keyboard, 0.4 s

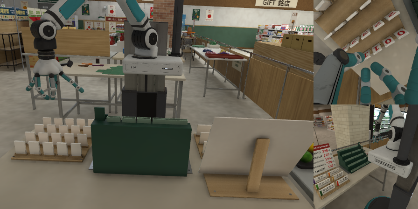R -416 299 892, 0 100 0, -1 0 -100, 18, tips 0 -17 147, 113 -37 129, 10 14 146, -10 14 146, -111 -36 131. Base. Camera 531, 1 34 94, 100 -4 0

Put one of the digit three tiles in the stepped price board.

> f36
